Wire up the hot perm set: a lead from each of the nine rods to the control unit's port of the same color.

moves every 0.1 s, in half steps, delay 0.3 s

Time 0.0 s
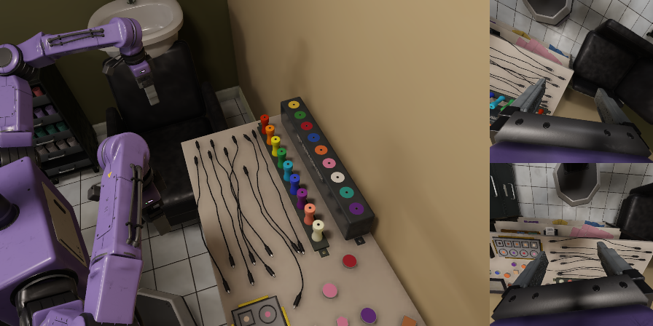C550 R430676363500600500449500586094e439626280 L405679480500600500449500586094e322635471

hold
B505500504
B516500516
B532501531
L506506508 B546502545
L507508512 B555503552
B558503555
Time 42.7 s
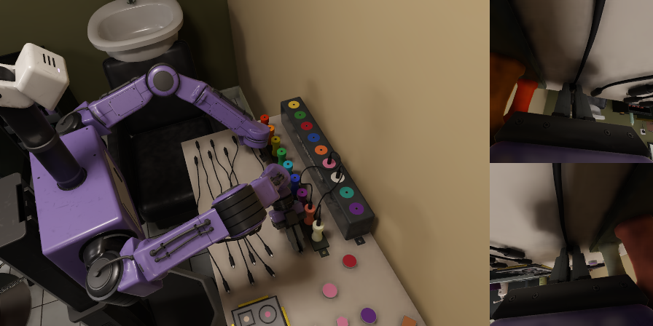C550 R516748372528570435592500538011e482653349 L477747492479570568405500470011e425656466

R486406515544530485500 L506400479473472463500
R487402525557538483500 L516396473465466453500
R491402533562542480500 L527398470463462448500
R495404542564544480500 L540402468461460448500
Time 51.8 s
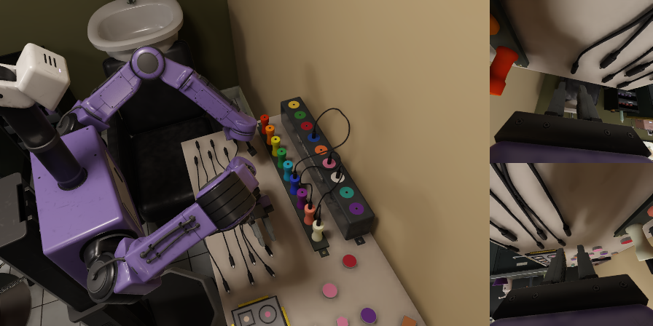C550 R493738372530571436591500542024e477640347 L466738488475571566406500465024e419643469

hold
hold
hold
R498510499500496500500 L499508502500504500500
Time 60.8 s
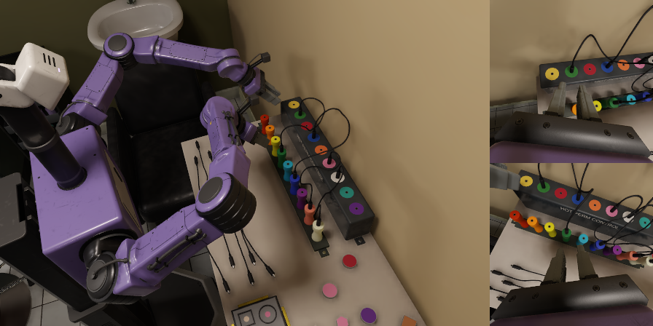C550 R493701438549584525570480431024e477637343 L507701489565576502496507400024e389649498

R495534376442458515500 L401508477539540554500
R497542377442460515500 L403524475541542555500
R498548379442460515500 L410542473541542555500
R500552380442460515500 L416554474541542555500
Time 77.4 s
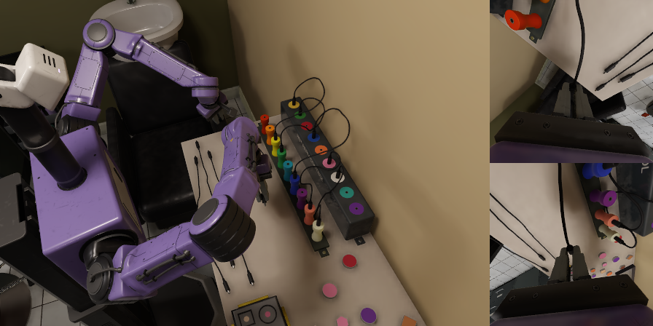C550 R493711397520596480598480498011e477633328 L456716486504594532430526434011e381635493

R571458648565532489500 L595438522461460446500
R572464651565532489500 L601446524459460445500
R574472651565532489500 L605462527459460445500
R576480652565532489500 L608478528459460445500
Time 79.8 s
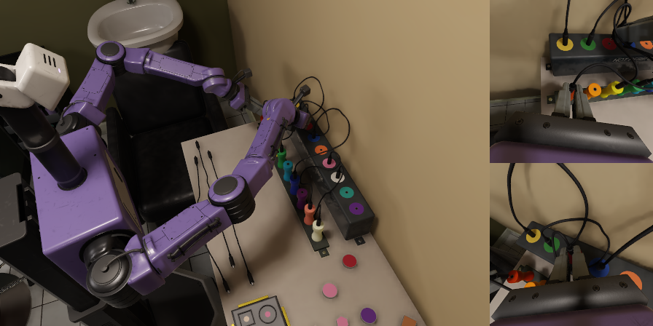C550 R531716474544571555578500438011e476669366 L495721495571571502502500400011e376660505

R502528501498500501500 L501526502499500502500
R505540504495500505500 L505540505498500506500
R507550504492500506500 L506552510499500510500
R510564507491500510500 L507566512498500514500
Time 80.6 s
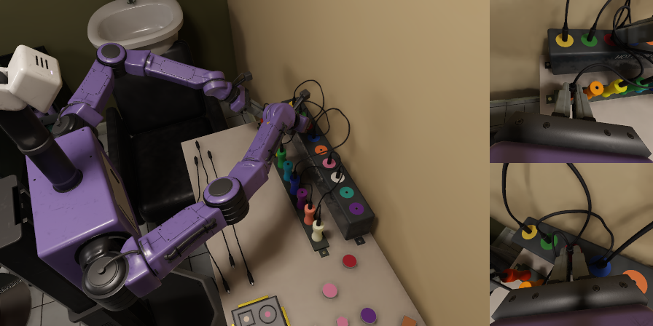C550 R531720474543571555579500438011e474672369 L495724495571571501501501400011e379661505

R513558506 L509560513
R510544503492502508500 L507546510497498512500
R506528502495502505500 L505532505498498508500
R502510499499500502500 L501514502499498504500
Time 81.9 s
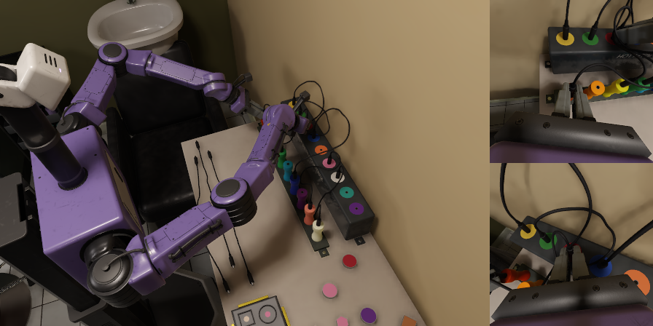C550 R531721474544571555578500438011e476671365 L495725495571571502502500400011e377661505

hold
hold
R499496498 L498498499
R487480486 L487488501
R474458468 L473474501
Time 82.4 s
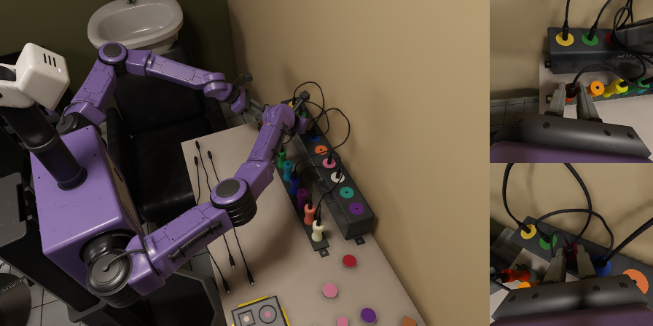C550 R531720473544570555578500438024e476670365 L495725495571571502502500400024e377661505

R457432446 L457458498
R443412428498500501500 L445444497502502501500
R431402419489496503500 L440436498509508511500
R422400414478490506500 L440432498516518523500
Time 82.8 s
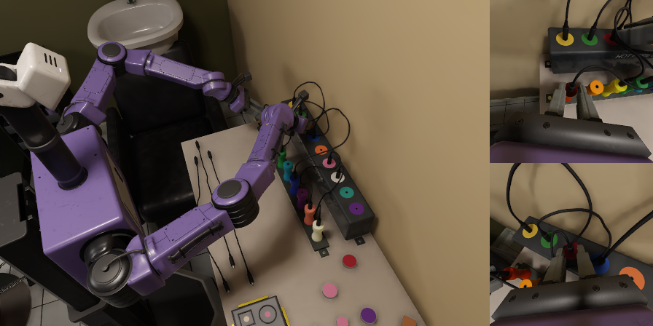C550 R529717471544570556578500438024e480665359 L493723495571571502502500400024e373660505

R411412411462484508500 L445428497525526536500
R402426404451478511500 L448426494531534544500
R400450391442474513500 L446426487534538549500
R404472376438470514500 L439434481537538552500
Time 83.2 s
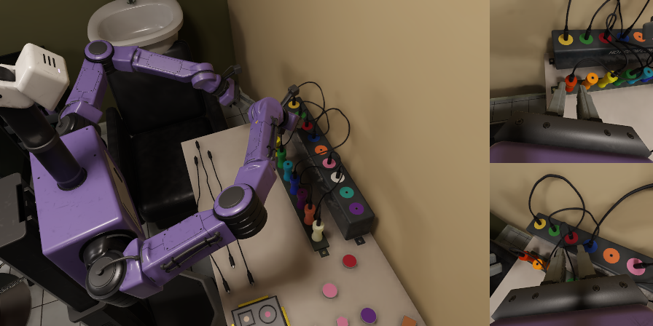C550 R520704460543573553579498439024e482654349 L485715495568573502499504400024e367658506

R412498361436470515500 L429454470537538554500
R423516352436470515500 L422482460539538554500
R433534346436472515500 L422510453537538554500
R441546347436472515500 L426534452539540554500
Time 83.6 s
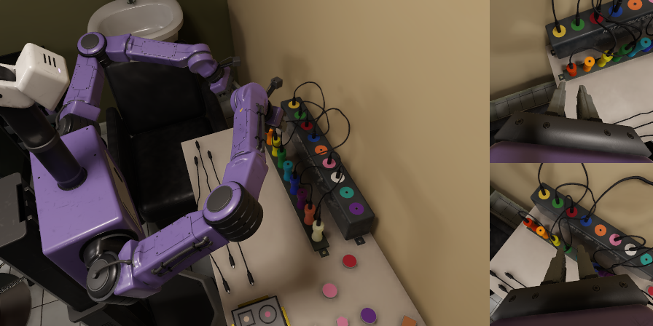C550 R506694444534587536586487451024e480641341 L477703494549587506478519404024e367649503

R449554347434472515500 L432550454539540554500
R456558346434472515500 L437560458539538554500
R459562348436470515500 L441564459537538552500
R461566348436472515500 L445566460537538552500
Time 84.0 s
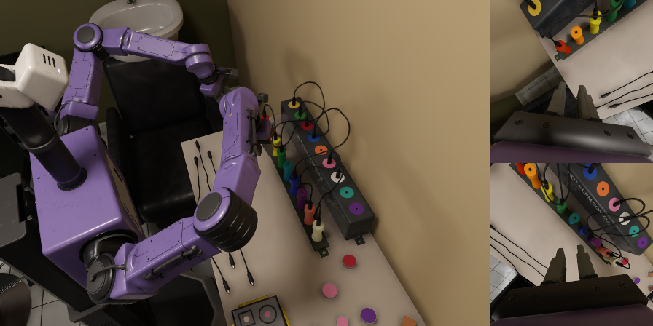C550 R494699418523597506594480474024e477634331 L464704486523596518450528418024e372638497

R463568349436472515500 L448566463537538552500
R467570352436472515500 L449568465537538552500
R470570355436472515500 L453570468537538552500
R471574357436472515500 L457572469537538552500
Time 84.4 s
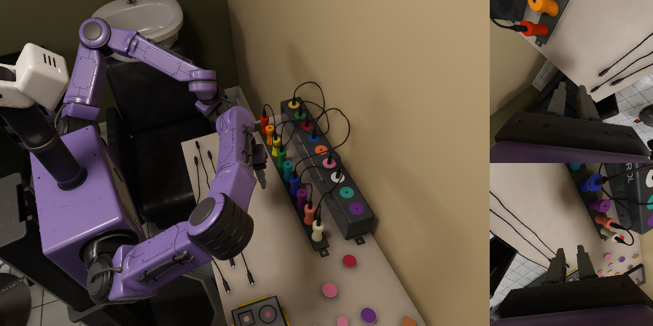C550 R487709395517596476598481496024e476631327 L455714480501593536427525437024e384631490

R472578361438472514500 L462574473534536549500
R476582369445474512500 L468576474531534544500
R479588388458480509500 L474574480522524531500
R482588410474488505500 L483570485515516521500
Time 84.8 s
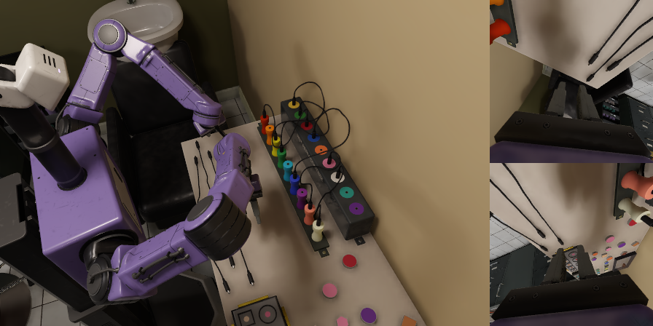C550 R483720372516584448598490516024e475631329 L447725475485582555410512458024e400630479

R486582438 L488560490
R492570462 L493550494
R495550480 L497534497
R496530491 L499520498
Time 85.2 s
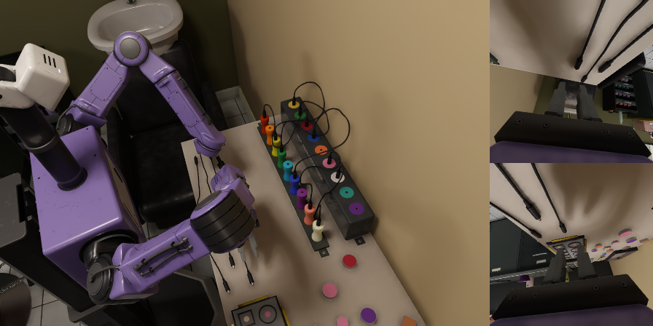C550 R480732356519572433596499526024e477634332 L444735472480572567405501470024e410634472

R499514498
hold
hold
hold
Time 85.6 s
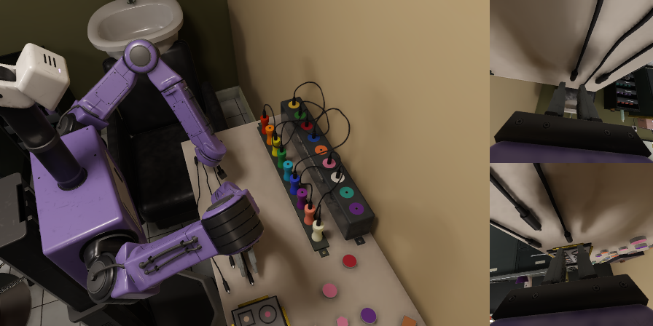C550 R479741351519571432596500527024e480640333 L443741471480570568404500472024e415639471

R499506502500508500500 L499510502
R498512501500516500500 L498520501
R498522501500516500500 L498526501
R498530499 L500528500
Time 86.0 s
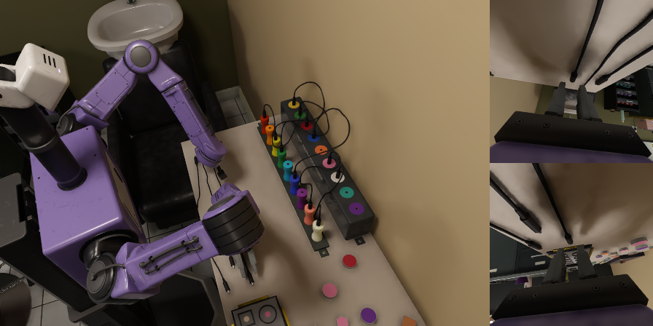C550 R479741351519571432596500527024e480640334 L443742471480571568404500472024e415639471

R500530500 L500524500
R500526500 L500520500
L498514499
hold
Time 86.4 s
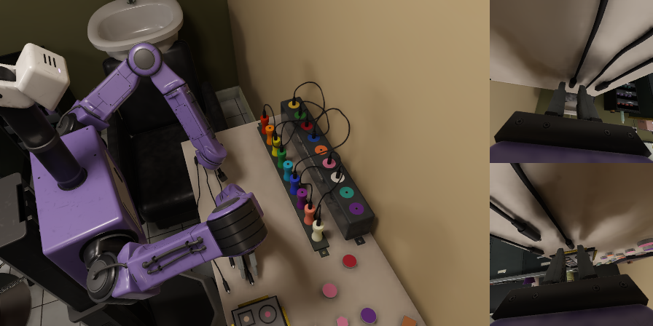C550 R479745352514571431598500520024e482643334 L443746471480571568404500472024e416641471

hold
hold
R500500500500500500476 L500502500500500500476
hold
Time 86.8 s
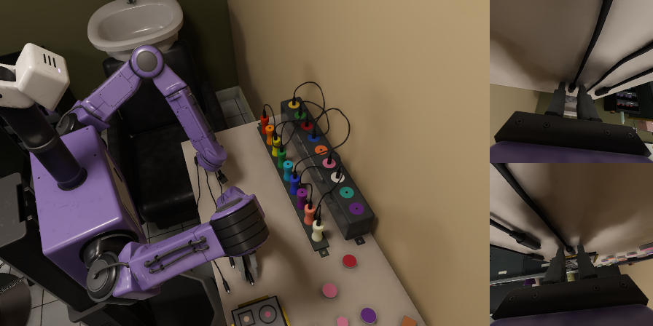C550 R479747352514571431598500520024e483646335 L443748471480570568404500471024e417643471

hold
hold
hold
hold
R501472504502500501500 L500482500498498499500
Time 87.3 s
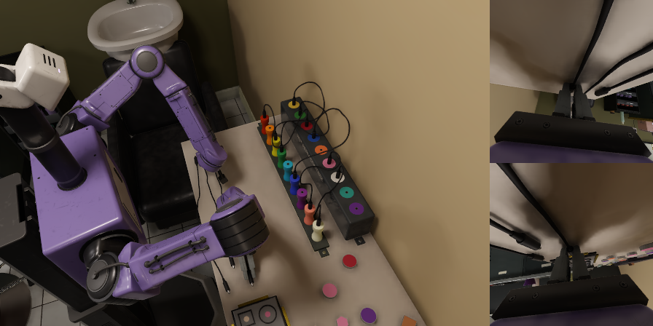C550 R479747352514571431598500520011e483646335 L443748471480570568404500471010e417643471

R506444510505504497500 L504460499495496495500
R513412527519512493500 L509434498486486482500
R522394541533522484500 L515418498478478469500
R533390561545530479500 L523412498470468458500
R543394578552534477500 L533410501465464453500
R551404591557536474500 L543414504464462451500
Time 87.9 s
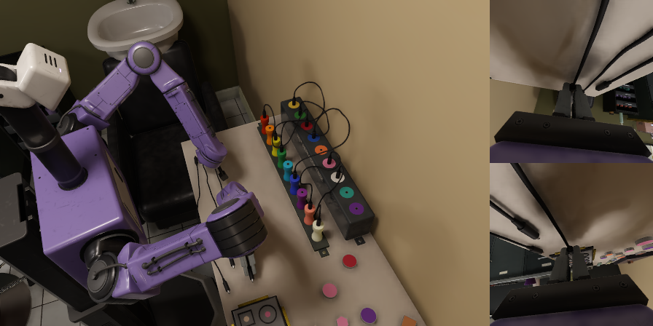C550 R480739354513574434599497516011e480638328 L444742471481574565405503468010e411637475

R559412600559536475500 L550416506462462450500
R564422605559536473500 L559420506463460448500
R569428611559536473500 L564422508463460448500
R572436615559536473500 L572426510463460448500
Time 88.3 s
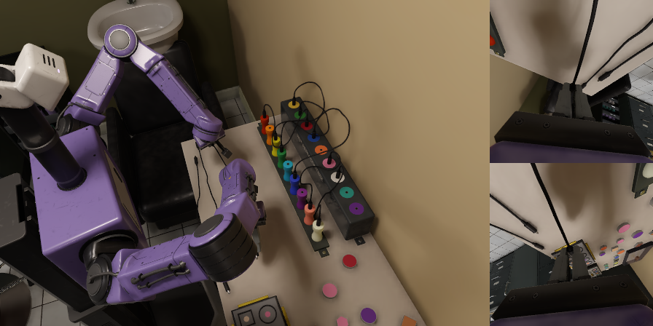C550 R485724364513586451599484499011e477634319 L448729471489586549414517451010e398633484

R574442620559536475500 L577430513461462448500
R578450623559538475500 L585436515461462446500
R580454624561538473500 L589440516461462446500
R582460624561536473500 L592446519463460446500
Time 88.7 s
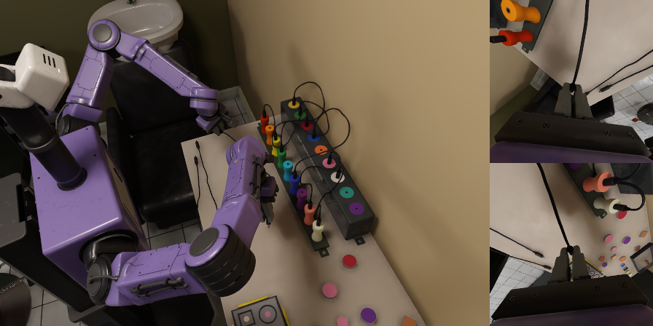C550 R496713381519596478593475473011e477634314 L457717472506595530433526430010e385635492

R582464624561536473500 L596452520463460448500
R583472627561536473500 L600462522463460448500
R585478627559536473500 L603472525461462446500
R585486627559536473500 L603490525461462446500
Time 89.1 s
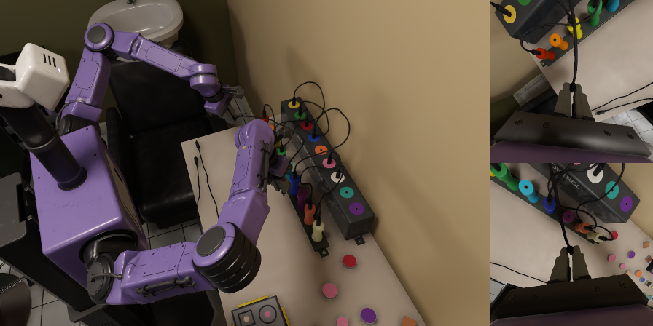C550 R509704403532594506580477444011e480638318 L473706475532594512461525411010e378642499

R587494628559536473500 L599508525463462448500
R585510627552530477500 L582540519469468456500
R584526623541522480500 L562564515475474464500
R572550605527514487500 L536582506
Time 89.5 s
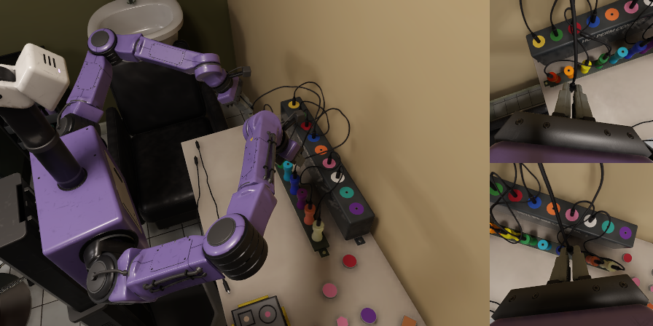C550 R523701422548584526563488424011e482643327 L489702478556583503487513402010e379649501

R556568582 L514584502491492487500
R537576554 L499574498
R521572531 L493560496
R511552513 L499538496
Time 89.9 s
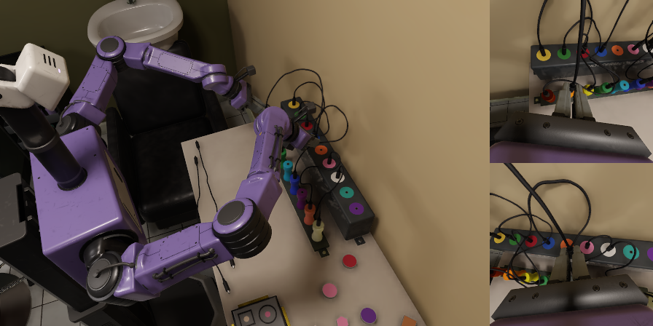C550 R536705440559572536552500415011e484652341 L498711481570572502502501400010e381657503

L509520498
L511508499
L508502500
hold
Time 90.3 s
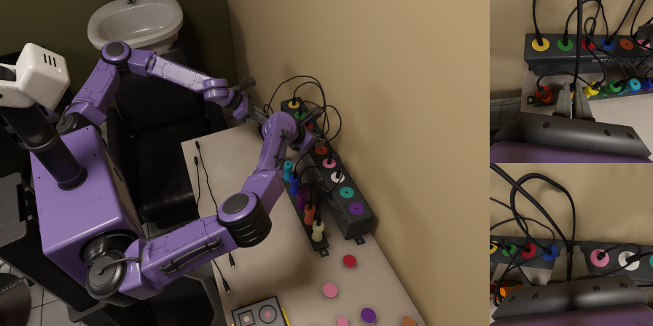C550 R539715446560571537552501414011e484658346 L498720481571571502503500400010e382660503

hold
hold
hold
hold
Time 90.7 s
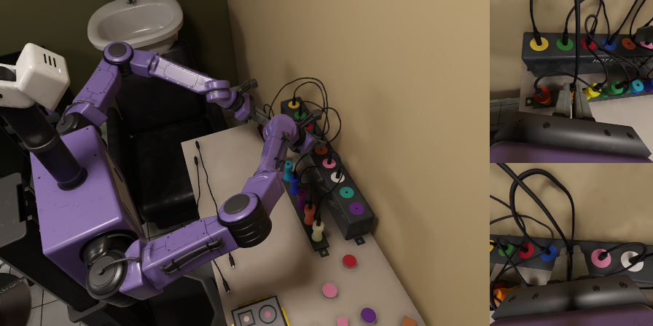C550 R540716446560571537552500415011e484658346 L499721481571571502502500400010e383660503

hold
hold
hold
hold
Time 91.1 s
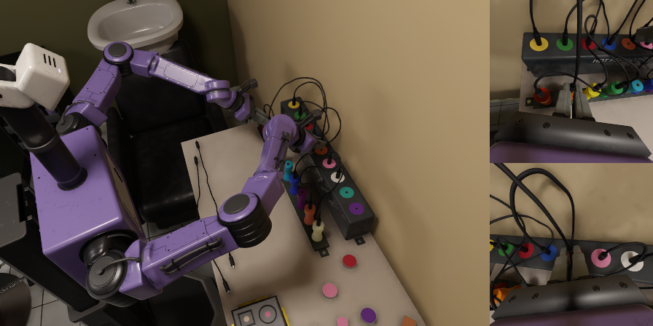C550 R539716446560571537552500415011e484658346 L499721481571571502502500400010e383660503

R492472500
R484444500
R469414500
R457400498
R449396496
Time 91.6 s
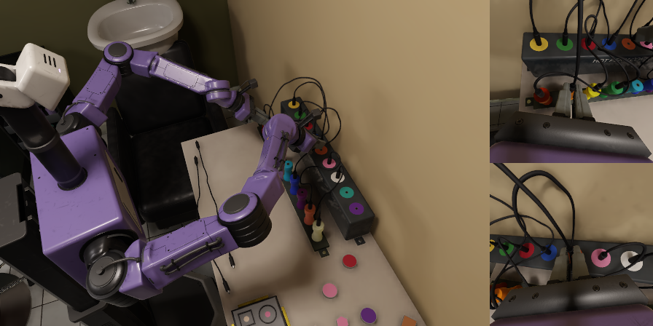C550 R539714446560571537552500415011e484658346 L500721481571571502502500400010e383660503

R447400496
R452416495
R462432496
R474456495
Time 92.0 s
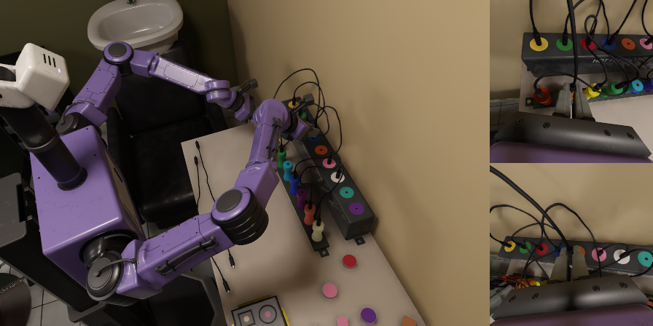C550 R533699445560570537552500415011e482650344 L499721481571571502502500400010e383660503

hold
hold
R500498500
hold
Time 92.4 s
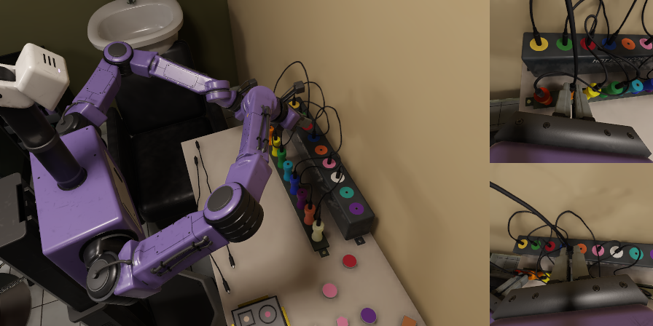C550 R527688445560571537552500415011e480643342 L499721481571571502502500400010e383660503

hold
hold
hold
hold
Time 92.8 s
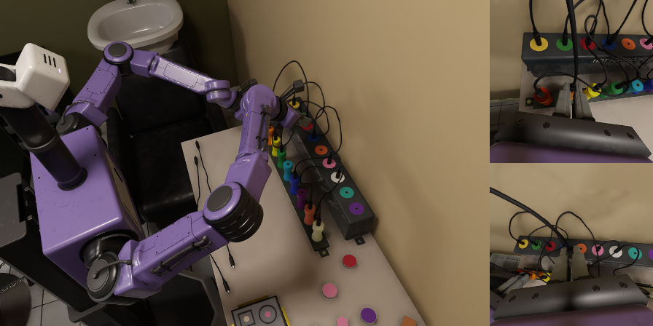C550 R527688445560571537552500415011e480643342 L499721481571571502502500400010e383660503

hold
hold
R520520502
R541542503
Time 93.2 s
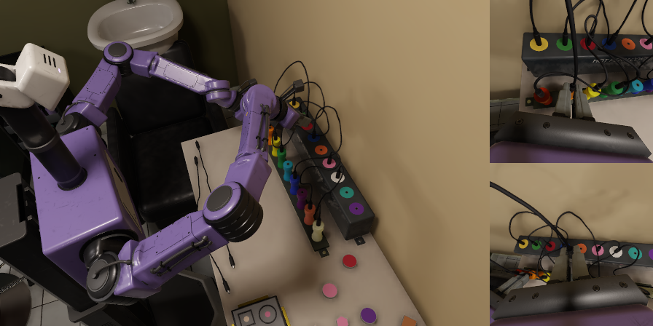C550 R527688445560571537552500415011e480643342 L499721481571571502502500400010e383660503

R557570505
R560588506
R551602504
R539604502
R525594501
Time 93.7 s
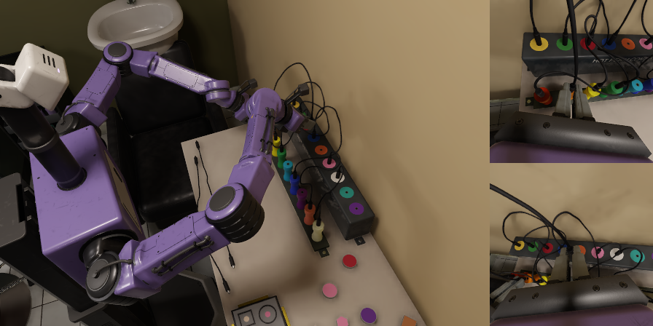C550 R531693445560571537552500415011e481646343 L499721481571571502502500400010e383660503

R515576500
R506552500
R502530501
hold
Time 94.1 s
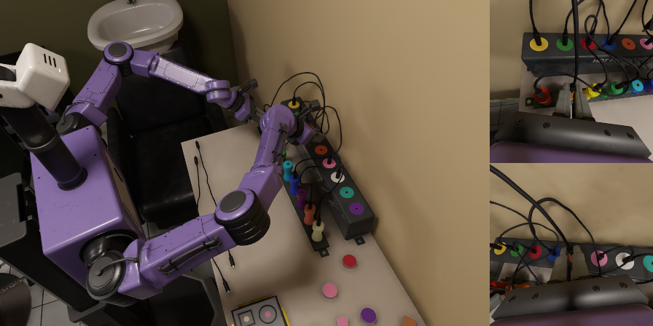C550 R538709446560571537552500415011e483655346 L499721481571571502502500400010e383660503

hold
hold
hold
hold
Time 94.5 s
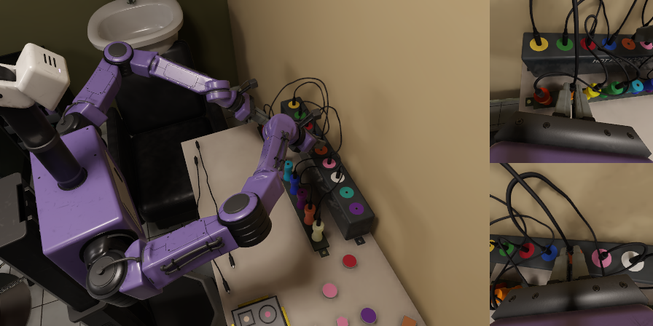C550 R539716446560571537552500415011e484658347 L499721481571571502502500400010e383660503

hold
hold
hold
hold
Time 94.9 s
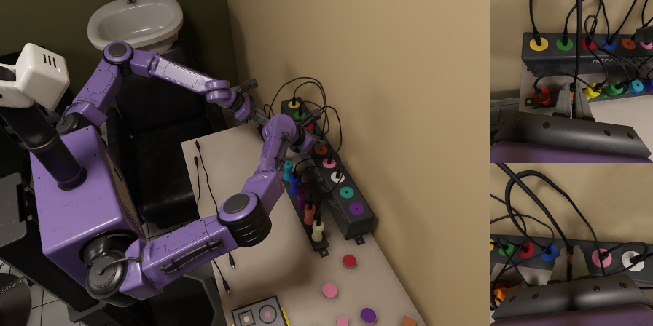C550 R539716446560571537552500415011e484658347 L499721481571571502502500400010e383660503

R501500498 L500500500
R501506498501500502500 L500504500
R501512496503500505500 L500508500
R501522498502500507500 L502518501
R502530499502500507500 L503528503501500502500
R505540504498500508500 L505540505500500506500
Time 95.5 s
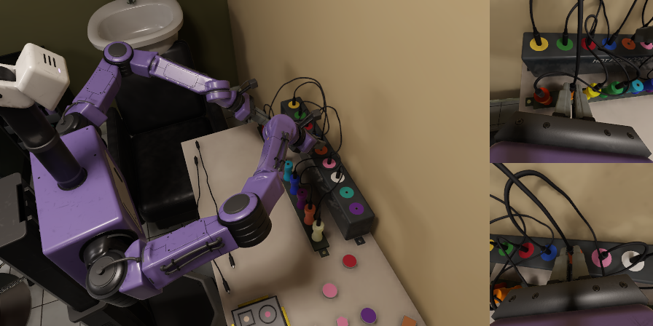C550 R539716446560571537552501415011e484658346 L499721481571571502502500400010e383660503

R507554504495500509500 L506550508499500510500
R509566507492500512500 L507564510498500514500
R510572507 L509566511
R510572507492500512500 L509568511
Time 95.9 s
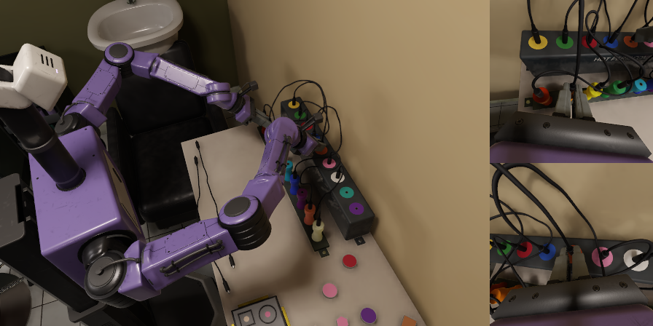C550 R539718446559572538552503415011e484661347 L500724481571571502502501400010e385661503

R510572507
hold
R510562507 L509556511
R507548506493500510500 L508544508497498512500
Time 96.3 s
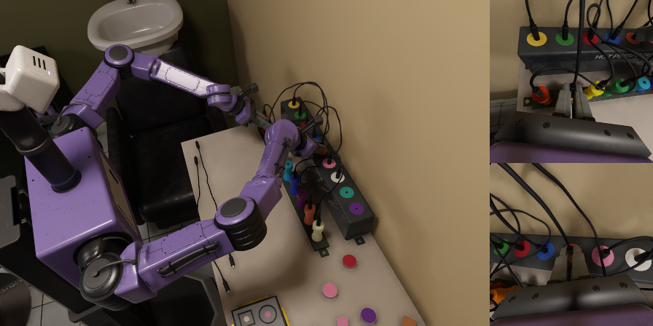C550 R540720445559571538552503415011e484663348 L500725481571571502502501400010e386662502

R503532503494500507500 L505528505498498508500
R501516502497500503500 L501512502499498504500
R498502499499500502500 L500498500499498502500
R498498499500500500500 L500496500500500500500
